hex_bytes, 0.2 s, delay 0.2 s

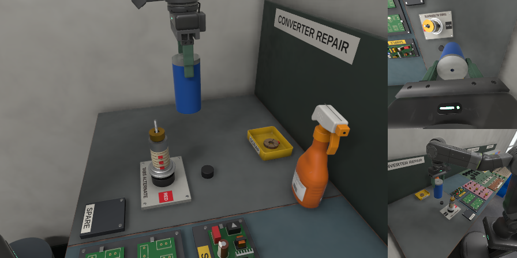R -26 215 579, 0 100 0, -19 0 98, 65. Base. Camera 1434, -2 56 83, 100 4 0

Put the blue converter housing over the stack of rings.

97F6C47198008008007C5800800800
